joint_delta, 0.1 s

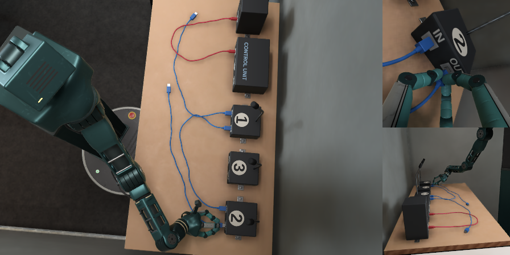R joints 31 30 56 49 -97 -14, 618 -101 47, 80 38 -46, 58 -69 44, 5, tips 0 -16 151, 1 1 145, -14 8 151. Torso joints 682. Base. Camera 483 -72 1487, -10 18 -98, 87 49 0

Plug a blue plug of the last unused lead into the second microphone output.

R494510481500510498497t499521488i492493493m523480481 B500500500
